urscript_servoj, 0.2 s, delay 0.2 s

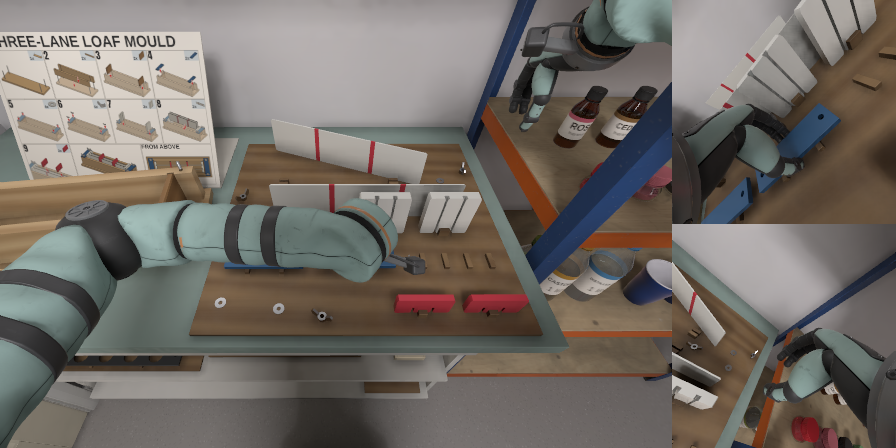R joints 95 77 -63 102 103 -98 88, 575 -275 232, 0 0 -100, 98 -18 0, 36, tips 12 15 104, 18 64 105, 3 64 105. L joints 80 26 -71 109 79 -121 134, 463 -36 26, 0 0 -100, -100 0 0, 32, tips 13 -17 104, 18 -61 105, 4 -61 105. Torso joints 209. Base. Head 0 40. Camera 165 -1 467, 65 0 -76, 0 -100 0
servoj([1.6622, 1.3409, -1.1007, 1.7812, 1.8048, -1.7033, 1.5398]) # right
rq_move(140) # right
set_thumb([0.012, 0.015, 0.104]) # right
set_index([0.018, 0.064, 0.105]) # right
set_middle([0.003, 0.064, 0.105]) # right
servoj([1.4005, 0.4510, -1.2305, 1.9072, 1.3718, -2.1066, 2.3432]) # left
rq_move(154) # left
set_thumb([0.013, -0.017, 0.104]) # left
set_index([0.018, -0.061, 0.105]) # left
set_middle([0.004, -0.061, 0.105]) # left
set_torso([0.209])
set_base([0.000, 0.000, 0.0000])
set_head([0.0000, 0.6991])

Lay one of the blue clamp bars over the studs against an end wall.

servoj([1.4571, 0.4675, -1.2016, 1.9272, 1.4654, -2.1510, 2.3723]) # left
rq_move(202) # left
set_thumb([0.014, -0.027, 0.102]) # left
set_index([0.018, -0.054, 0.103]) # left
set_middle([0.004, -0.055, 0.104]) # left
set_base([0.000, 0.000, -0.0002])
set_head([-0.0015, 0.6986])
